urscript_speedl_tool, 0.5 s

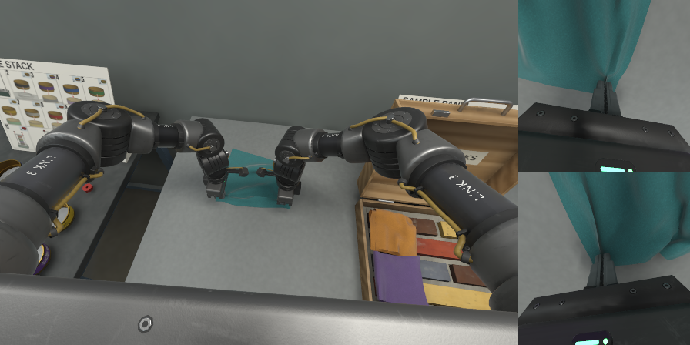R 87 764 377, 0 100 -1, 14 1 99, 2. L -130 764 400, 0 100 -1, -14 -1 -99, 2. Base. Head 4 57. Camera 778, 0 84 54, 100 0 0

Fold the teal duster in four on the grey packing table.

speedl(in_tool([-0.001, 0.024, -0.089, -0.01, 0.00, -0.03]), a=5) # right
rq_move(255) # right
speedl(in_tool([-0.002, -0.027, -0.090, 0.02, 0.00, -0.03]), a=5) # left
rq_move(255) # left
set_base([0.000, 0.000, 0.000])
set_head([0.00, 0.00])
